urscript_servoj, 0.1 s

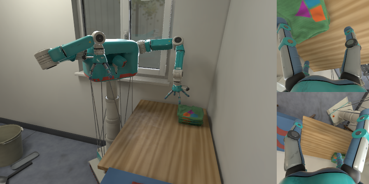R joints 71 61 -40 124 103 -111 -24, 350 -229 1279, 0 0 -100, -23 97 0, 126, tips 0 -71 124, 96 0 108, 0 73 123, -96 0 108. L joints 88 65 -121 102 -92 50 23, 422 383 1014, -1 13 -99, 87 -49 -7, 126, tips 0 73 123, 95 0 109, 0 -72 123, -96 0 108. Torso joints 650. Base. Camera 1249 -574 1560, -76 53 -38, 56 83 3
servoj([1.2349, 1.0565, -0.7022, 2.1652, 1.7971, -1.9306, -0.4161]) # right
rq_move(0) # right
set_thumb([0.000, -0.071, 0.124]) # right
set_index([0.096, 0.000, 0.108]) # right
set_middle([0.000, 0.073, 0.123]) # right
set_ring([-0.096, 0.000, 0.108]) # right
servoj([1.5421, 1.1427, -2.1204, 1.7865, -1.6011, 0.8803, 0.4013]) # left
rq_move(0) # left
set_thumb([0.000, 0.073, 0.123]) # left
set_index([0.095, 0.000, 0.109]) # left
set_middle([0.000, -0.072, 0.123]) # left
set_ring([-0.096, 0.000, 0.108]) # left
set_torso([0.650])
set_base([0.000, 0.000, 0.0000])

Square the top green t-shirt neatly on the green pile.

servoj([1.2345, 1.0567, -0.7017, 2.1647, 1.7976, -1.9304, -0.4169]) # right
set_thumb([0.000, -0.074, 0.123]) # right
set_index([0.097, 0.000, 0.109]) # right
set_middle([0.000, 0.072, 0.123]) # right
set_ring([-0.096, 0.000, 0.109]) # right
servoj([1.5666, 1.0713, -2.0935, 1.8283, -1.6258, 0.9160, 0.5200]) # left
set_index([0.097, 0.000, 0.109]) # left
set_middle([0.000, -0.073, 0.124]) # left
set_ring([-0.095, 0.000, 0.109]) # left
set_base([0.000, 0.000, 0.0001])
